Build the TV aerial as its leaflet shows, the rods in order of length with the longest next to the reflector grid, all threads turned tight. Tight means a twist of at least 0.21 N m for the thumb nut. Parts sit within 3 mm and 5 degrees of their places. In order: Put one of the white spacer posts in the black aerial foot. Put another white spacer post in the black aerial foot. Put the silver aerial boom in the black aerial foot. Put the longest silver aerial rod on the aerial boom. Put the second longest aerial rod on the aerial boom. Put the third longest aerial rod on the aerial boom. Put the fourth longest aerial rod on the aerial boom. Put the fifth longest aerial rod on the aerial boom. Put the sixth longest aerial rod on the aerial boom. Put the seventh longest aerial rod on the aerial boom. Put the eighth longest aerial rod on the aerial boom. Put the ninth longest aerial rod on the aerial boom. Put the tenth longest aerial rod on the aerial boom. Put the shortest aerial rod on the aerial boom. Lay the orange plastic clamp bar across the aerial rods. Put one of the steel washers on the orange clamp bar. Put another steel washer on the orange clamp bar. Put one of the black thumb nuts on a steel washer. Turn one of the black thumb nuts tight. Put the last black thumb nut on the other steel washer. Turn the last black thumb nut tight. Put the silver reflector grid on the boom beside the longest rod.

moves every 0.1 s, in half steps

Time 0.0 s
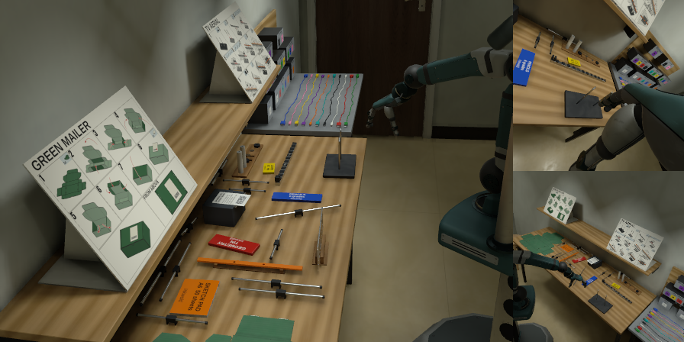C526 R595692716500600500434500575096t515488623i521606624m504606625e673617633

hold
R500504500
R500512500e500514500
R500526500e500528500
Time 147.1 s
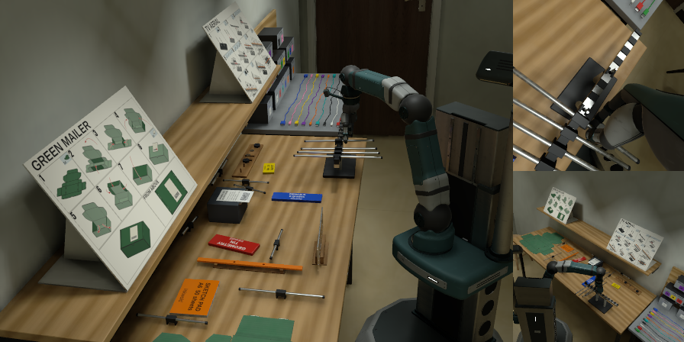C526 R566712742484578440524562575000t516537624i517555626m506545563e611659671

R500502500504490502500
R498506501
R499508498500496500500
R500510500
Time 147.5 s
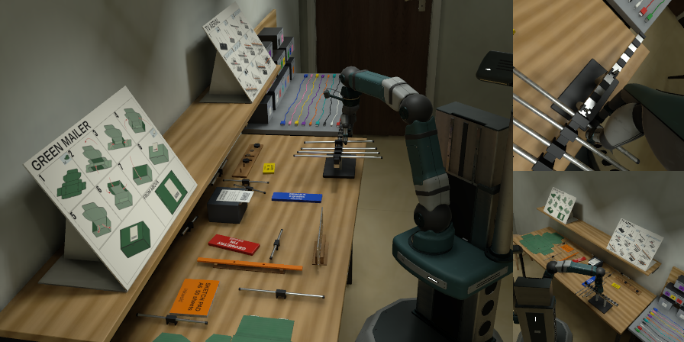C526 R566714742487579440520562576000t516537624i517555626m506545563e611659670

hold
hold
R500500500
hold
hold
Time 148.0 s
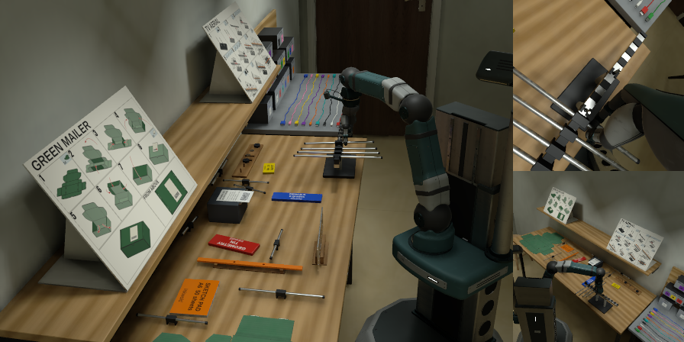C526 R566714742487579440520562576000t516537624i517555626m506545563e611659670

R500502500
R498504501501502502500
R501504502
R504504499
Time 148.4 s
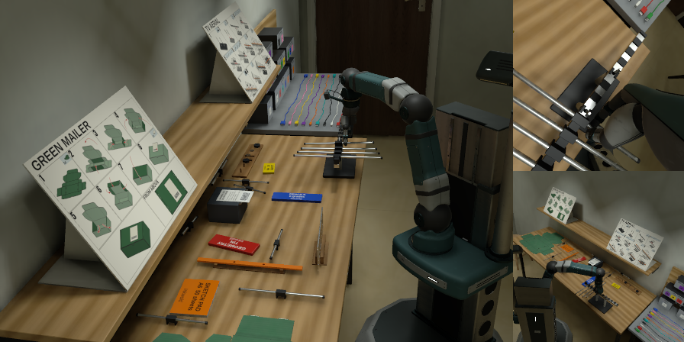C526 R567715742486579440520561577000t516537624i517555625m506545563e611659670

R503504501
R499502498500500500500t502509498i500492498
R498502497
hold
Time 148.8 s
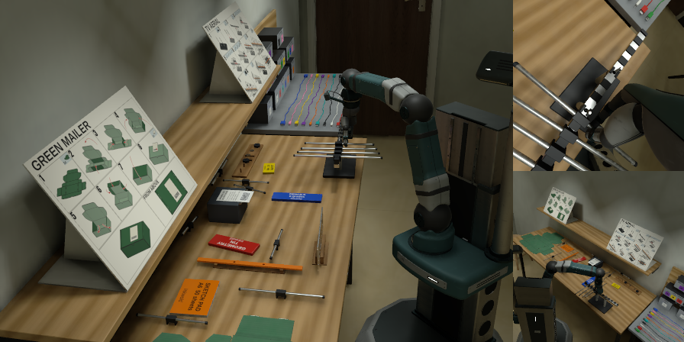C526 R566716741486579440520561577000t516537625i516555626m506545563e611658670

R500502500
hold
R500502500
hold
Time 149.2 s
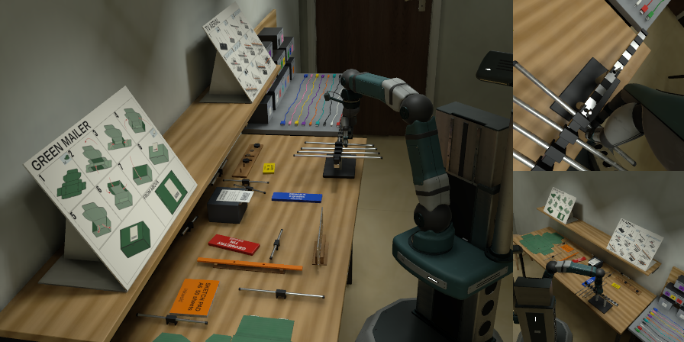C526 R567716742486579440520561576000t516537625i516555626m506545563e611658670

hold
hold
Rt501504499i501496499
Rt500501500i500499500
Rt500498500i500502500
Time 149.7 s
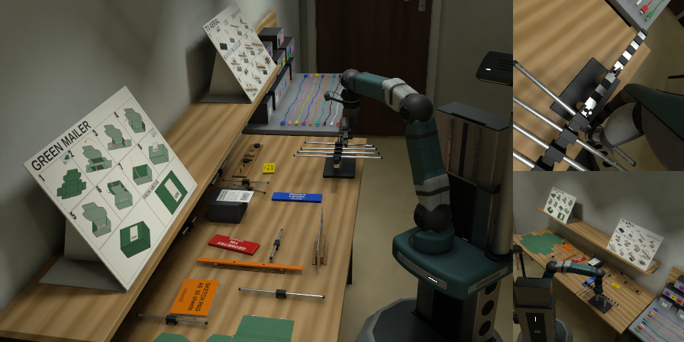C526 R567716742486579440520561577000t516536625i516556626m506545563e611658670

Rt500496500i499504500
Rt500495499i499506499m500500502
Rm500497504
Rt499500500i500503500m500499507
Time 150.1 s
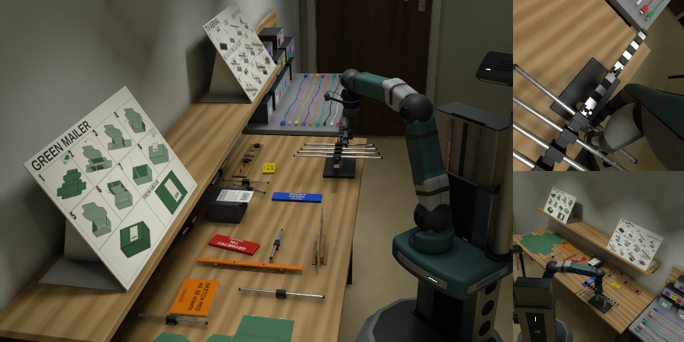C526 R566716742486579440520561577006t516531624i515561625m506543566e611658670

Ri500501500m500500504
R502486506500502500500i500499500m500500503
R505464518500504500500m500500502
R503452498500508500500m500500502
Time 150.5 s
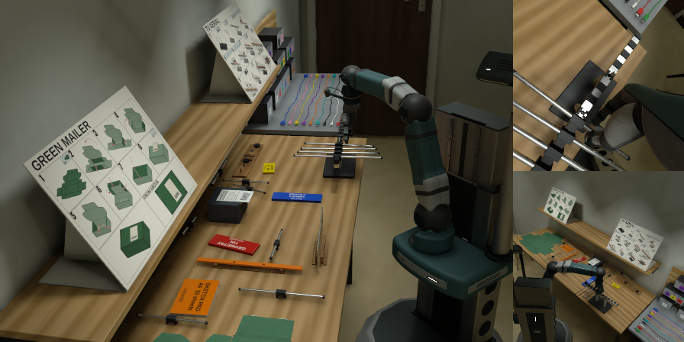C526 R567711744485579441522561576004t515533625i516561626m506543570e611659671

R493454447500514500500m500500502
R480464395500516500500m500500502
R471478375500514500500m500500502
R464492370500510500500m500500502
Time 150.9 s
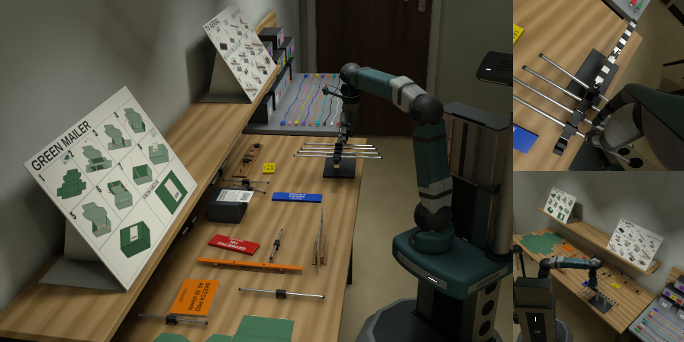C526 R562705723479580443529561574004t515533625i516561626m506543572e616655658

R460498368m500500502
R458502369499500498500m500501502
R455506371499496498500
R452512374499492498500
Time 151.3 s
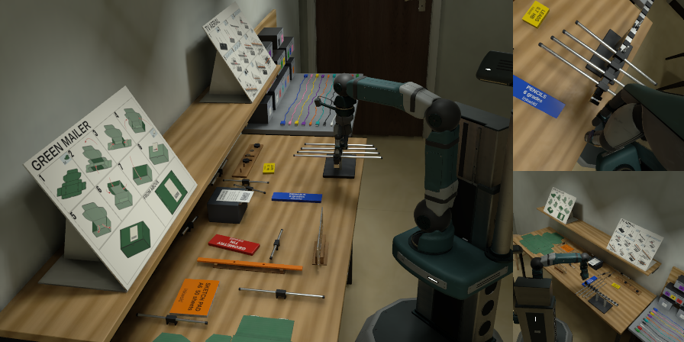C526 R554706696479580443529561574004t515533625i515561626m507544574e624654645

R450514375500490500500
R448516376500488500500
R449516373500486500500
R447518374500486500500
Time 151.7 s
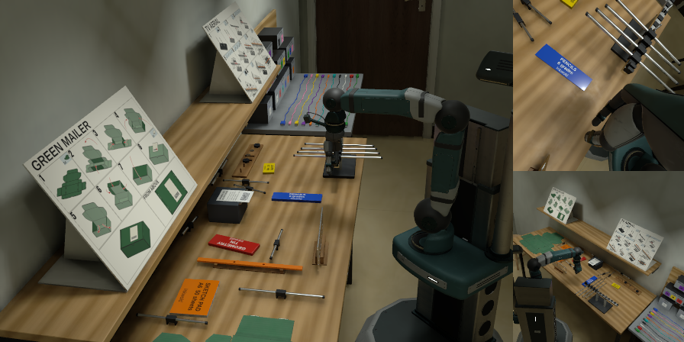C526 R543709670484580442523560576004t515533625i515561626m507544574e630654642

R448520376500486500500
R448522376500486500500
R450524375500488500500
R450526375501490502500
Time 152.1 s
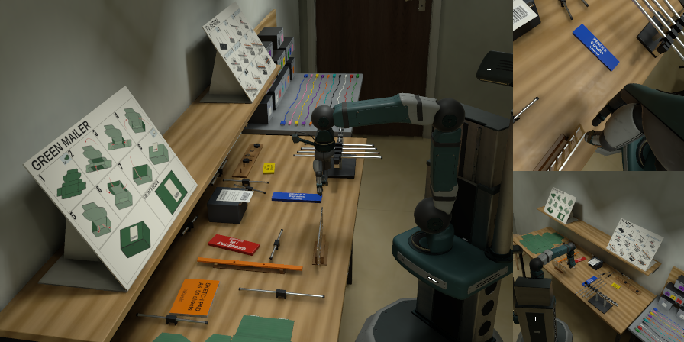C526 R533714645490580441516560578004t515533625i515561626m507544574e627654645

R450528375501492502500
R450530375501492502500
R452532374
R453534372
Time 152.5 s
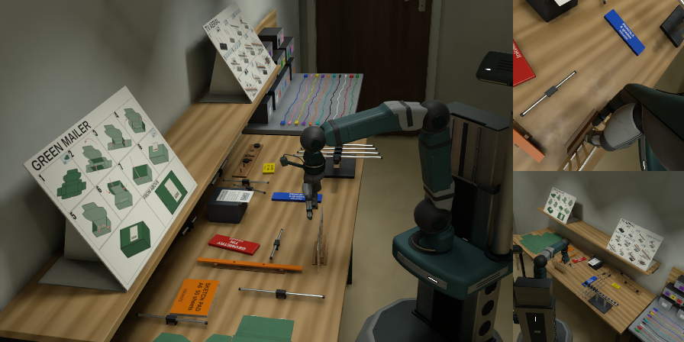C526 R524720619492580441513560579004t515533625i515561626m507544575e617654645

R456536373
R457538375499502503500
R457540375499506503500
R460542375499508503500
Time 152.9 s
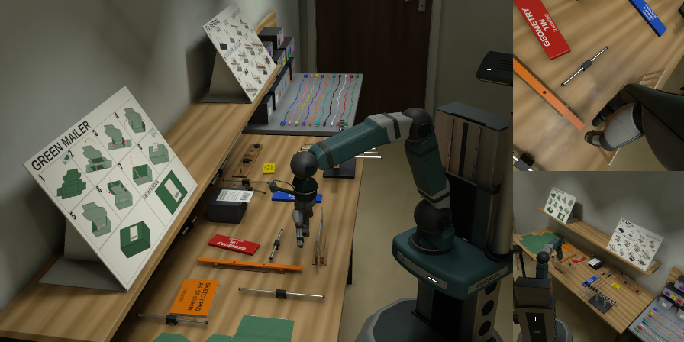C526 R515727594490580441515560579004t515533625i515561626m507544575e603657637

R463544380499508503500
R469542393499506503500
R473540410498506501500
R480536431
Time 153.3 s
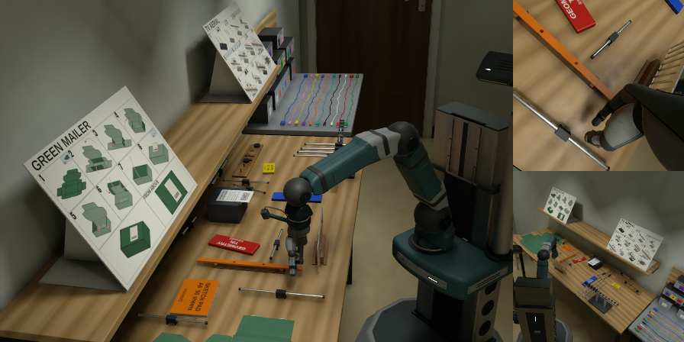C526 R509736573487580442518560578004t515533625i515561626m507544575e591663627

R486534454
R492524474
R497512488
hold
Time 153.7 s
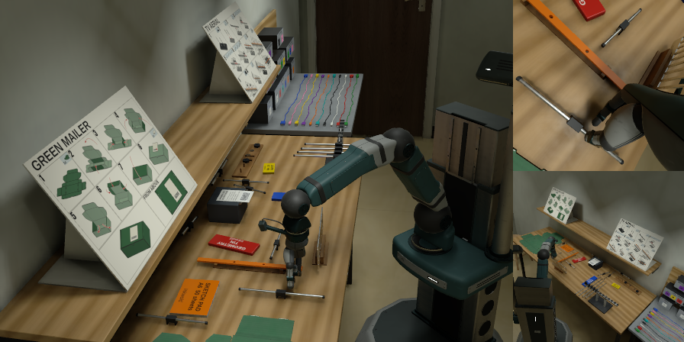C526 R508740568487580441518560578004t515533625i515561626m507544575e587665623

hold
hold
R498510494500498500500
R496520486
R496524483500498500500
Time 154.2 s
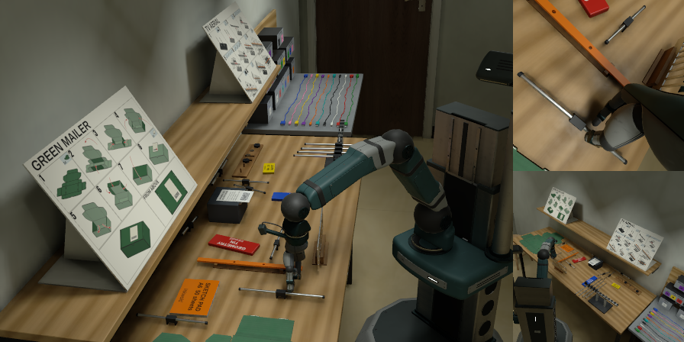C526 R508742566487580441517560578004t515533625i515561626m507544575e587666622

R496518486
R497510492
hold
hold
hold
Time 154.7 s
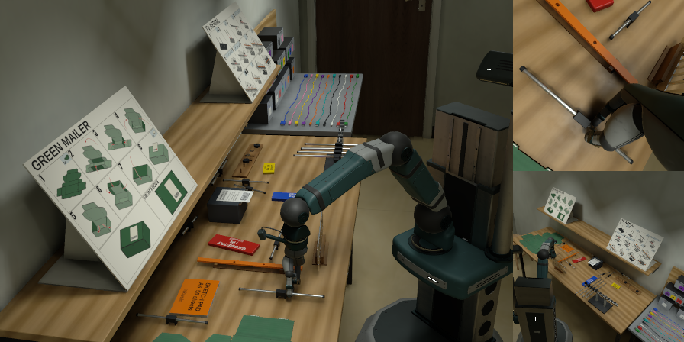C526 R507744565487580441517560578004t515533625i516560625m507544575e585667620

Rt500506500i500495500
hold
Rt500506500i501494500
Rt500502499i500497499
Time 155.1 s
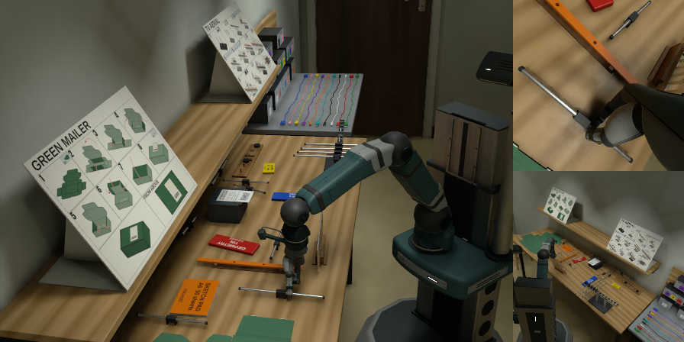C526 R507744565487580441517560578000t515537625i516557626m507544575e585667620

Rt501506498i501494498m500500499
Rt501510497i501491497m500500497
R499488503i501492497
R497468509500502500500m500500497
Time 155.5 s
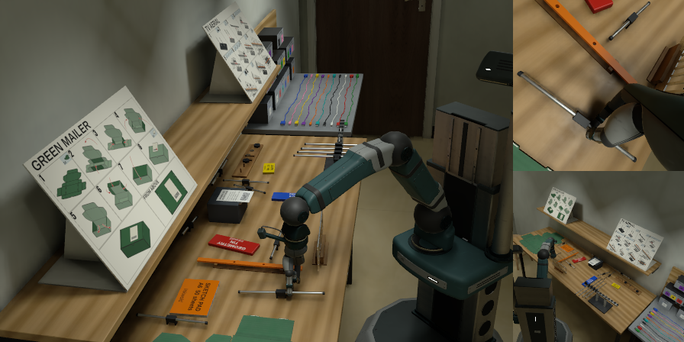C526 R507743565487580441517560578000t515538625i516556626m507544572e586667621

R491456526500506500500i502491497m500500497
R482458548498514501500m500500497
R478460568498518501500
R479462579498520501500m500500497
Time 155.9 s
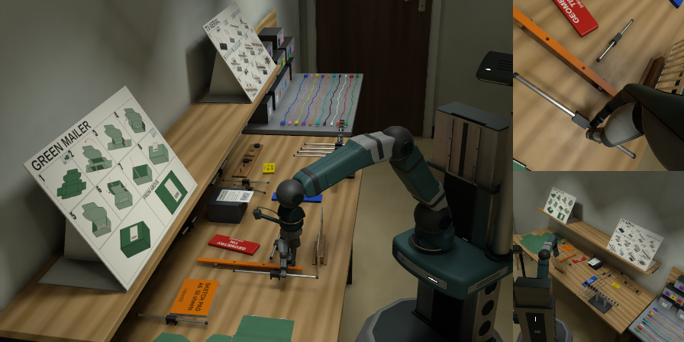C526 R503734576481579442524561576000t515538625i517556626m507544569e587665625

R481464583498518501500
R484470580498518501500
R488474573500514500500t501509497m500500497
R494478559500510500500
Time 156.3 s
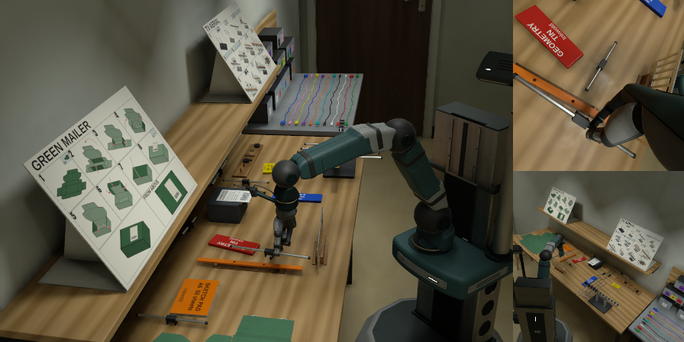C526 R500728592474579445532561572000t515538625i517556626m507544565e590662631

R496484541500506500500
Rm500501498
R498498504500502500500
hold
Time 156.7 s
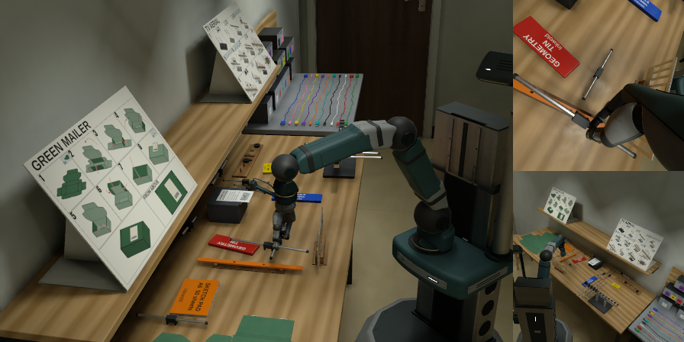C526 R500726596472579445534561571000t515538625i517556626m507545563e591661633

R500500500
R500496514500502500500
R501486540500504500500
R504476574500508500500
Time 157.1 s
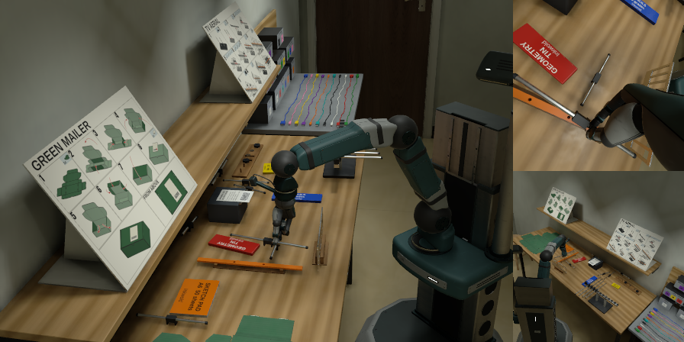C526 R500725601471579446535561571000t515538625i517556626m507545563e592661635

R509468600502508499500
R513462616502508499500
R517462623502506499500
R526464625502506499500
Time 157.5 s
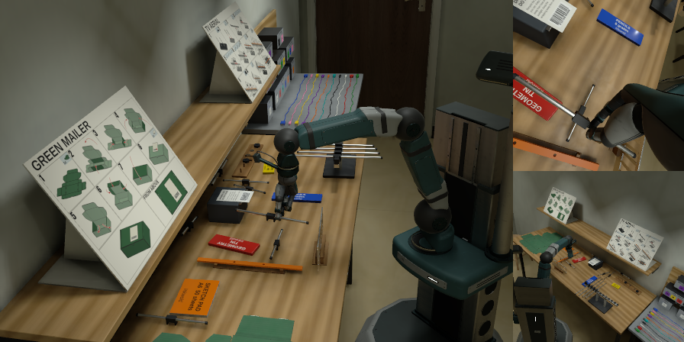C526 R503717625469579448539561569000t515538625i517556626m507545563e598658642

R531464626502506499500
R537466624t502509497i500492497
R541468622502504499500
R545468621502504499500
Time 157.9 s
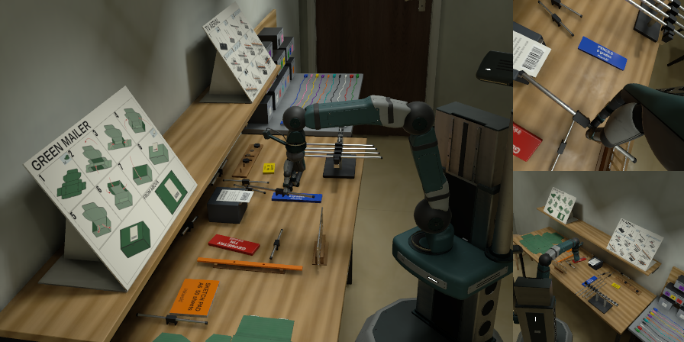C526 R510710650467580449542561568000t516538625i516556626m507545563e606656647

R548470622500506500500
R550472621
R554472620499504498500
R556474619499504498500
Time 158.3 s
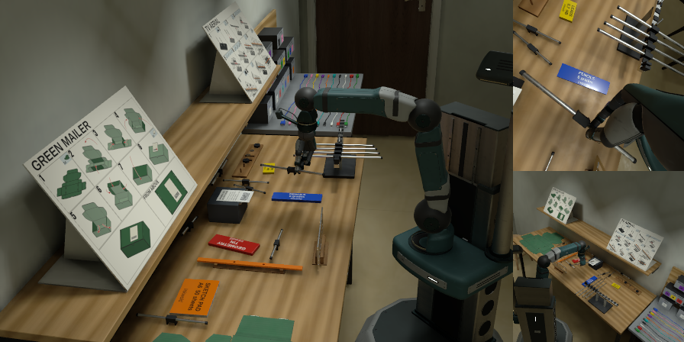C526 R521705675466580450544560567000t516538625i516556626m507545563e612655649

R557474618500504500500
R559476617
R562478617500502500500
R562482617
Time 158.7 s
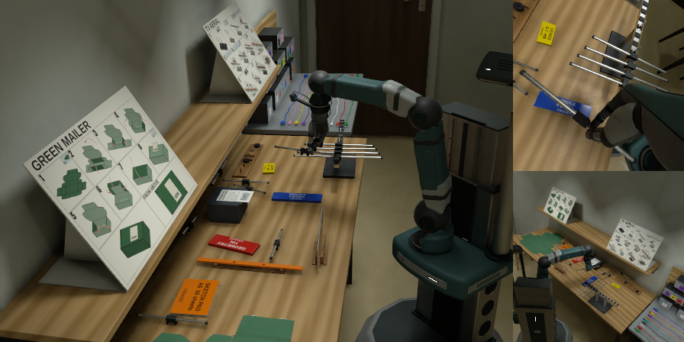C526 R533700699465580451545560566000t516538625i516556626m507545563e614655652

R563484616
R566486617500496500500
R568490616499494498500
R568494616499490498500
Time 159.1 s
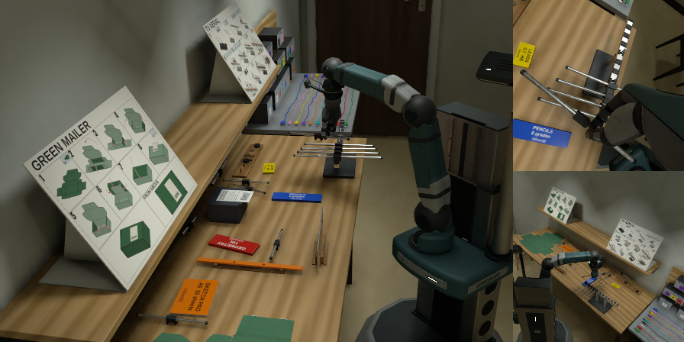C526 R547697722467580449544560567000t516538625i516556626m507545563e611656659

R570500615500486500500
R570512607500480500500
R568526599497474499500
R561542580497470499500
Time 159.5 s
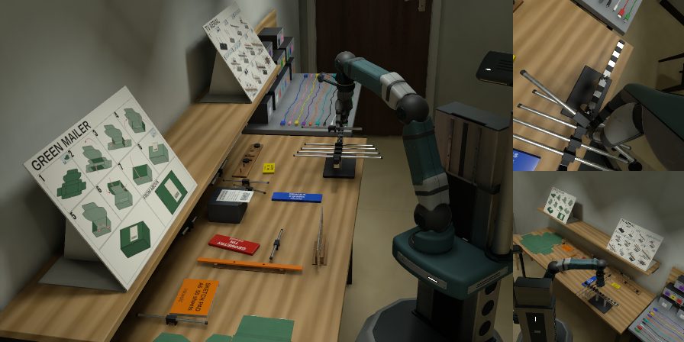C526 R562700744476579444534561572000t516538625i516556626m507545563e609659672

R548554557497470499500
R530556530500476500500
R513550513500486500500
R504534502
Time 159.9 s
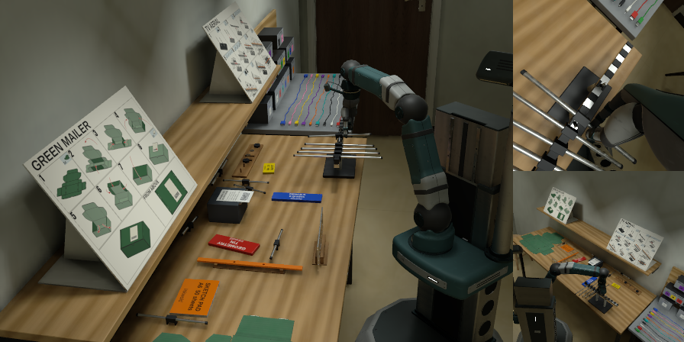C526 R567711749484578440523562575000t516538625i516556626m507545563e609661677

hold
R500504500
hold
hold
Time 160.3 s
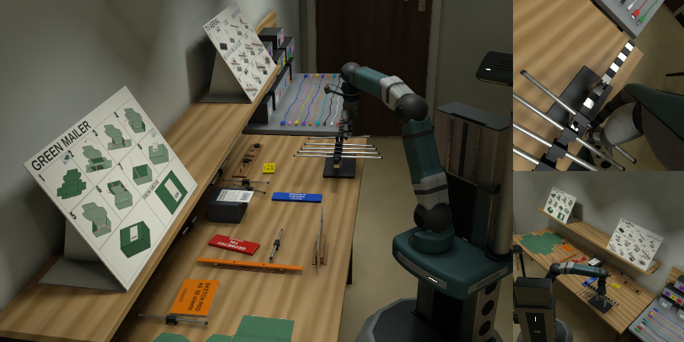C526 R567712749484579440523562575000t516538625i516556626m507545563e609661677

R500500500503492501500
R498500501504486502500
R498504501497488499500
R497510502492494496500
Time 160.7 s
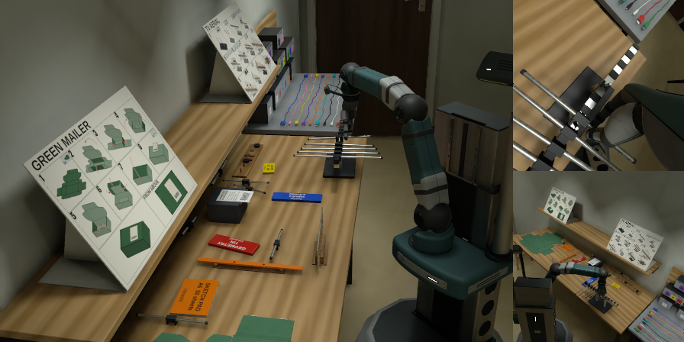C526 R567712749488578439518562576000t516538625i516556626m507545563e609661677

R498512504
R499510503497500499500
R503506501
R503506501500502500500
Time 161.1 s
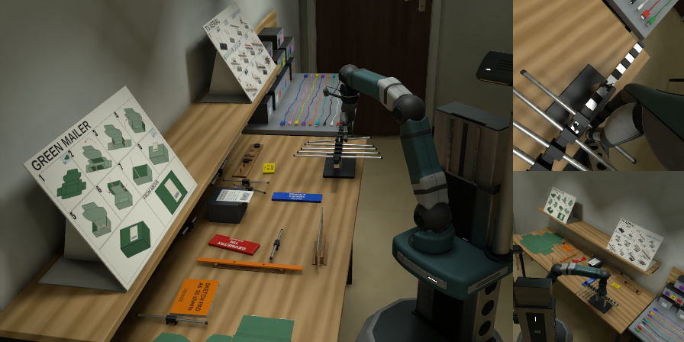C526 R567714750489577437518564575000t516538625i516556626m507545563e608662679

hold
R499502498500500500500t500508497
R499504498
R498504497
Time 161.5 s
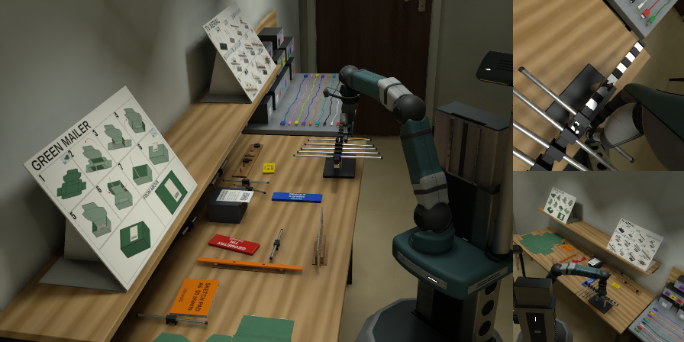C526 R567715749489577437518564575000t515538624i516556625m507545563e608662679

hold
R500502500
hold
hold
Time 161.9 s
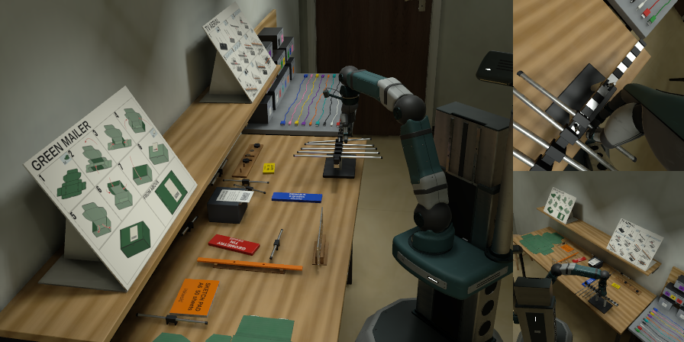C526 R567715749489577437518564575000t515538624i516556625m507545563e608662679

hold
Rt501504499i501496499
Rt500501500i500499500
Rt500498500i500502500
Rt500496500i500504500
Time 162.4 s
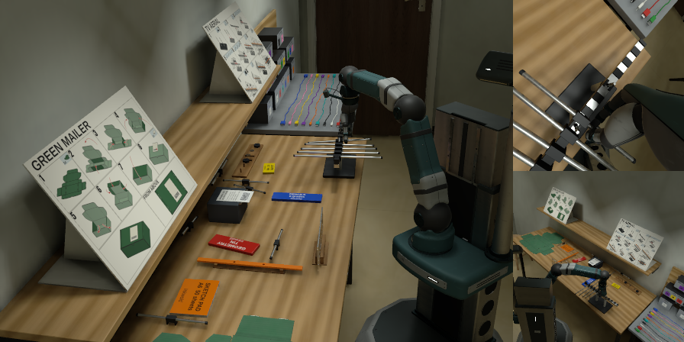C526 R567715749489577437518564575000t515536625i516557626m507545563e608662679

hold
Ri499502500
Rm500500502
Rm500497504
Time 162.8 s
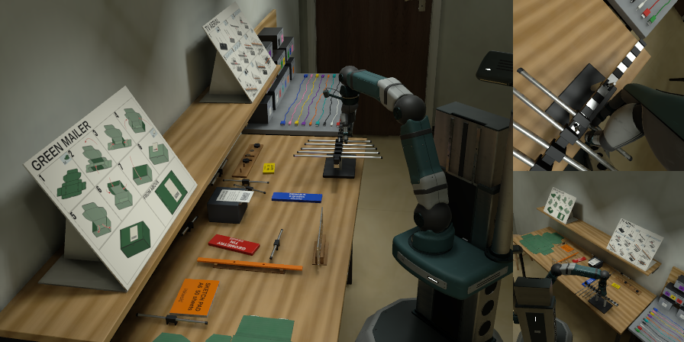C526 R567715749489577437518564575004t515533625i516560626m507545564e608662679

R502488506m500500505
R503468519500502500500m500498506
R499450510500514500500m500498504
R487436477502530499500i500501500m499500505
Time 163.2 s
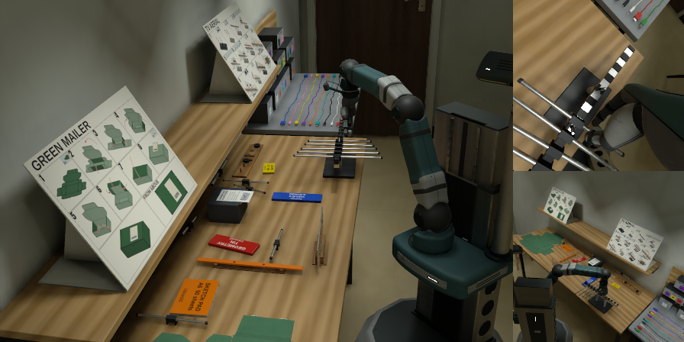C526 R567708751485577438524564574003t515533625i516560626m507542570e608663681

R474438436503544498500m499501504
R461450406503554498500
R452468392503556498500
R449480387503554498500
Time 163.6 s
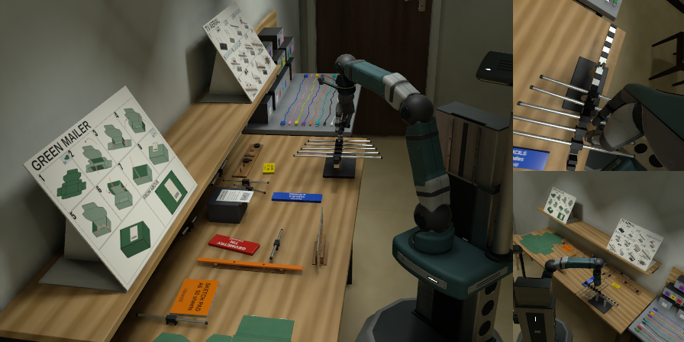C526 R558699732465579450550561562004t515533625i516561626m506543574e611658666

R449486387503550498500
R448490386502548499500
R448492390502542499500
R450494396502538499500
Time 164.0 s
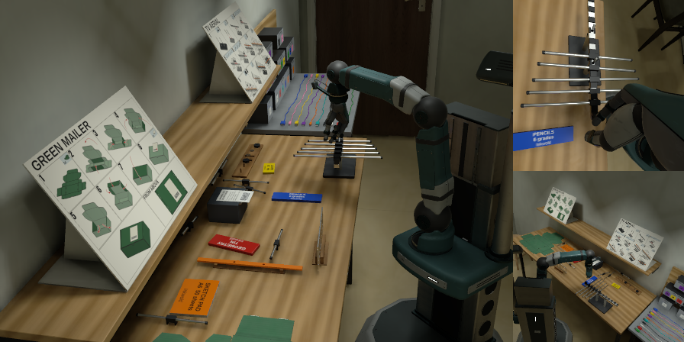C526 R547697710451580465567560543004t515533625i516561626m506543574e617655652

R456496409502532499500
R462496422503526501500
R470498438500520500500
R478496452500514500500
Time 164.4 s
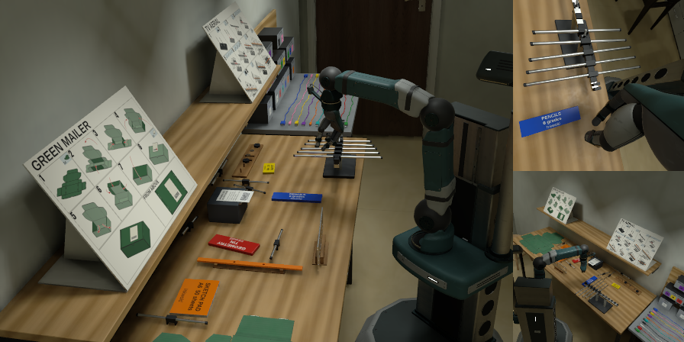C526 R539697695446580475574559531004t515533625i516561626m506543574e621654647

R486498471500508500500
R494500487500504500500
hold
hold
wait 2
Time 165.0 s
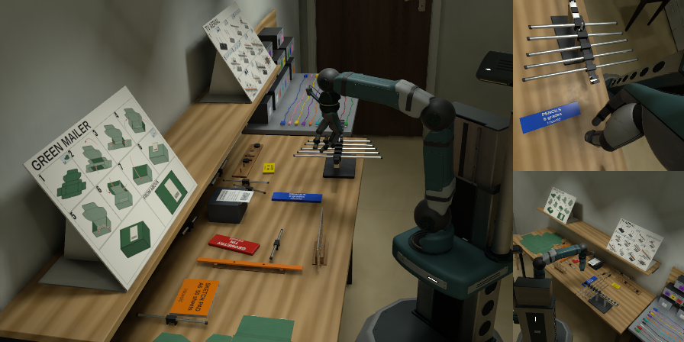C526 R538696692445580477575559529004t515533625i516561626m506543574e621654647

hold
R498500501
hold
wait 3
B500500496
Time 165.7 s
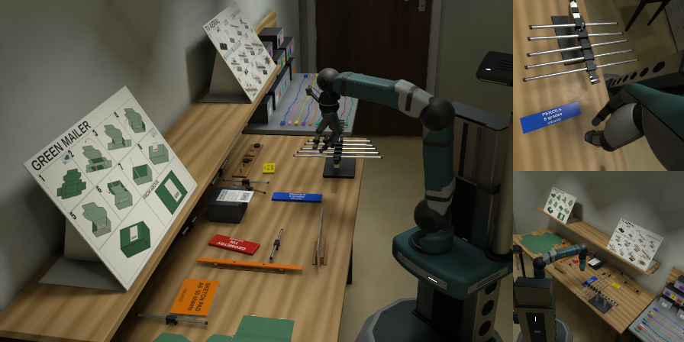C526 R538696693445580477575559529004t515533625i516561626m506543574e621654647

B501500490
B501500482
B502500474
R501500502 B502500466
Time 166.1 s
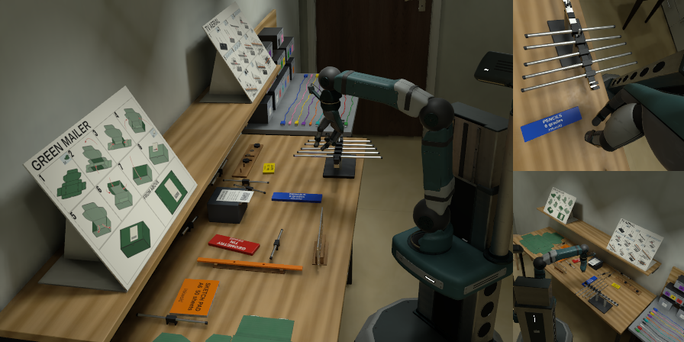C526 R540696698444580480576559525004t515533625i516561626m506543574e621654648

B503500459
R501500502 B504500454
B504500447
B504500441
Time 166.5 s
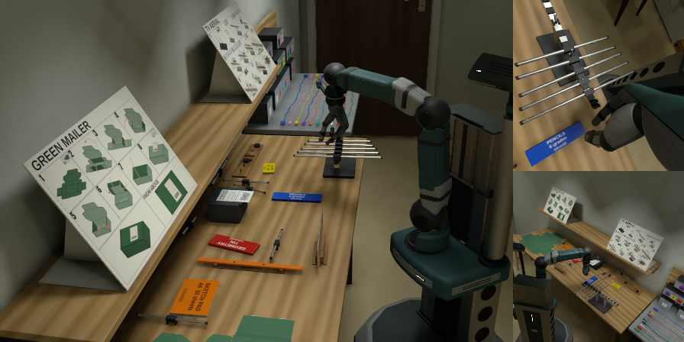C526 R546696710442580488579559514004t515533625i516561626m506543574e619654649

B505500435
B506500431
B506500426
R501500502 B505500422
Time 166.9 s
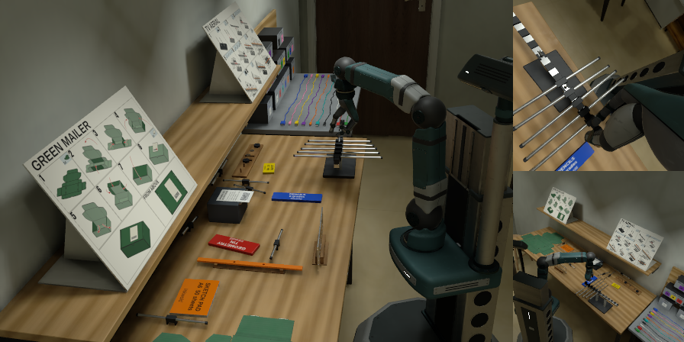C526 R557696726441580500580559498004t515533625i516561626m506543574e616654651

B506500418
B506499415
B507499413
B507499411
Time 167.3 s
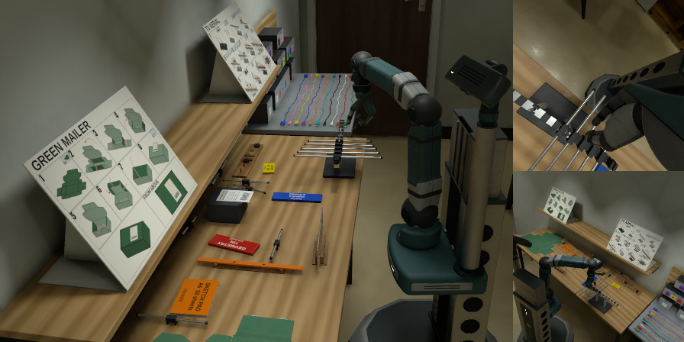C526 R575696742442580514577559478004t515533625i516561626m506543574e614654655

B507499411
B506499411
B506499411
B506499413
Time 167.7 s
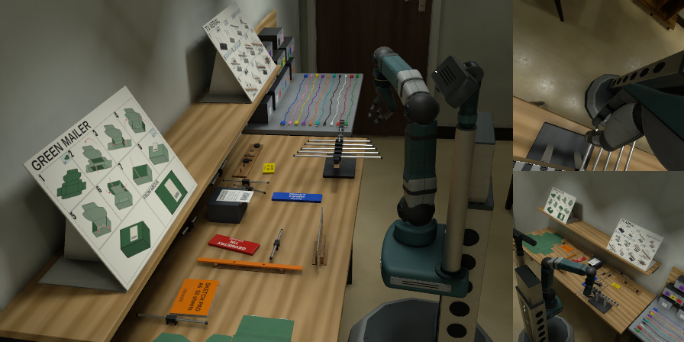C526 R597696754448580529569559460004t515533625i516561626m506543574e612654660

B507499414
B506499417
B506499420
B505499424
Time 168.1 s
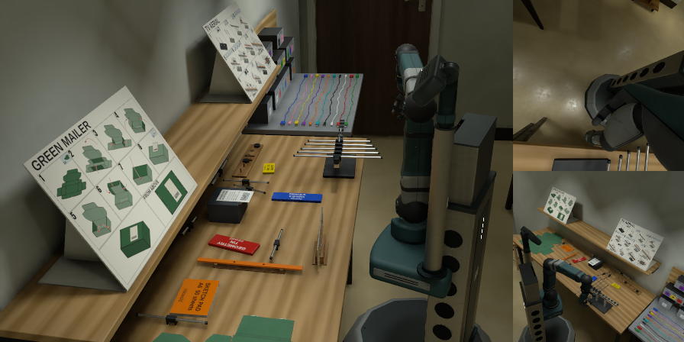C526 R619696759456580540558559444004t515533625i516561626m506543574e612654664

B506499428
B505499433
B505500439
B504500444
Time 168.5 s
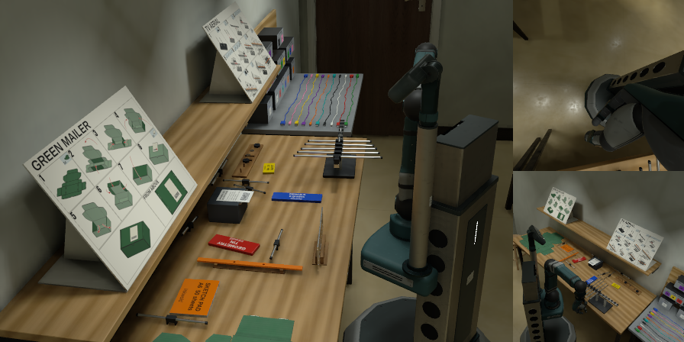C526 R637696760464580548547559434004t515533625i516561626m506543574e613654667

B503500450
B503500456
B503500463
R498500501 B502500470
